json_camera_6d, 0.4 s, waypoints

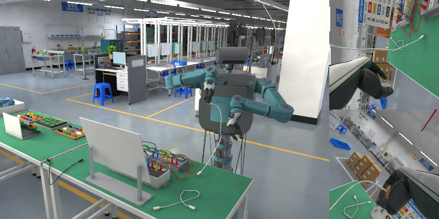R 237 -27 1422, -13 99 -5, -31 -9 -95, 0, tips 19 36 106, 18 57 107, 6 45 62. L 415 158 1474, 36 91 -19, 76 -18 62, 15, tips 15 -26 125, 15 -67 125, 6 -44 75. Base. Camera 832, 1 -96 -28
{"right": {"position": [0.237, -0.027, 1.422], "rotation": [0.944, 0.104, -0.313, -0.305, -0.087, -0.948], "gripper": 0.000, "thumb": [0.019, 0.036, 0.106], "index": [0.018, 0.057, 0.107], "middle": [0.006, 0.045, 0.062]}, "left": {"position": [0.415, 0.158, 1.474], "rotation": [-0.532, 0.371, 0.761, 0.764, -0.176, 0.621], "gripper": 0.015, "thumb": [0.015, -0.026, 0.125], "index": [0.015, -0.067, 0.125], "middle": [0.006, -0.044, 0.075]}, "base": [0.000, 0.000, 0.000]}

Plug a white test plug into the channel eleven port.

{"right": {"position": [0.239, -0.081, 1.405], "rotation": [0.944, 0.101, -0.314, -0.254, -0.384, -0.888], "gripper": 0.000, "thumb": [0.020, 0.053, 0.096], "index": [0.022, 0.042, 0.097], "middle": [0.006, 0.045, 0.062]}, "left": {"position": [0.412, 0.158, 1.479], "rotation": [-0.533, 0.371, 0.761, 0.764, -0.176, 0.621], "gripper": 0.015, "thumb": [0.015, -0.026, 0.125], "index": [0.015, -0.068, 0.125], "middle": [0.006, -0.044, 0.075]}, "base": [0.000, 0.000, 0.000]}
